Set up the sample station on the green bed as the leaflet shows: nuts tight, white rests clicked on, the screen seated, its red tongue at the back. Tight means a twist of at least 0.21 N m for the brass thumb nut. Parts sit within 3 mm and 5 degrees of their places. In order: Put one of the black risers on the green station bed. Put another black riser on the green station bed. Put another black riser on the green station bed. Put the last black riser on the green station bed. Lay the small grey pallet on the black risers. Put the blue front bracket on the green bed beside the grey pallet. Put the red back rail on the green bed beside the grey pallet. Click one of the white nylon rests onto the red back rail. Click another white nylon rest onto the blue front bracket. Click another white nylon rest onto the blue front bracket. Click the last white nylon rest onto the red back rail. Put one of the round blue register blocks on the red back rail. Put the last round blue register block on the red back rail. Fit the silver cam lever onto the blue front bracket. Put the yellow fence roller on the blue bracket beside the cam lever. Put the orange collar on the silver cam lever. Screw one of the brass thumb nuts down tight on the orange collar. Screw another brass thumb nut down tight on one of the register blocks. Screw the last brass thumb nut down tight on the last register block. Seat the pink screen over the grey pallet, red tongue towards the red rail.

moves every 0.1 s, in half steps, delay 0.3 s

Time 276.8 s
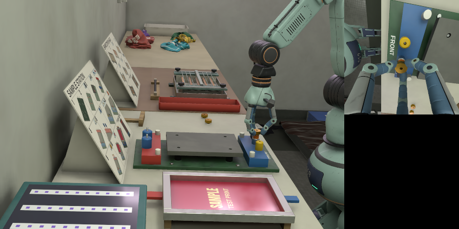C518 R573619595500600500407500537020t500481646i517506646m488512646e634499616

R502498498500518500500
R502498498500516500500t501519490i474492485m512476487
R502498498500516500500
R502498498500518500500t501519490m512475486
R502498498500518500500
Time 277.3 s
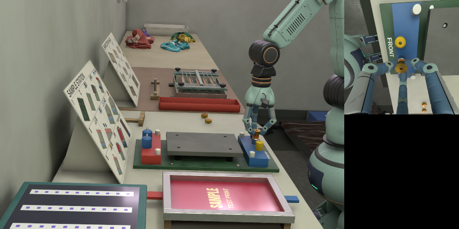C518 R573619595500600500414500551020t500481646i517506646m488512646e634499616

R500498498500518500500t501519490i474493485m511474486
R500500500500496500500
hold
Rt501519490i474494485m511474486
Rt501519490i475494486
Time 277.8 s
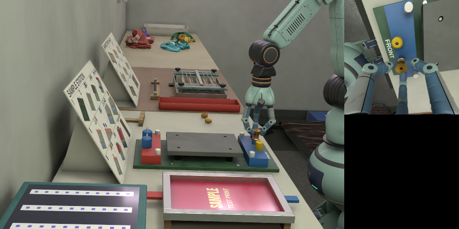C518 R574619595500600500422500562020t500481646i517507646m488512646e634499616

Rt501519490
Rt501514493i483494491m512485490
Rt500504498i495498498m503495498
Rt500499500i501500500m499500500
Rt500497500i503502500m496501500
Rt500495500i504503500m493502500
Rt500494500i505505500m491501500
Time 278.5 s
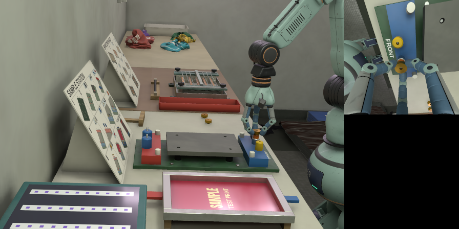C518 R573619595500600500419500559021t500480646i517507646m487512646e634499616

Rt500497500
Ri502503500
Rm499500500
hold
hold
